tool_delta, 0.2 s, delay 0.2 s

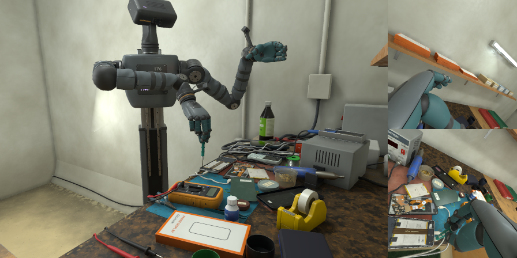R 28 222 841, 7 100 -1, 49 -4 -87, 2, tips 15 37 124, 25 55 126, 6 53 125, -10 42 59, -21 41 54. L 250 -69 923, -39 24 -89, -87 23 44, 96, tips 15 12 123, 21 -106 124, 4 -106 125, -13 -107 122, -28 -104 102. Camera 342, 0 22 98, 100 1 0

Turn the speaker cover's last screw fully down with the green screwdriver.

R498498500498498548498t501507498i499496499m501498499r499499500l500500500 L500500500500500500500
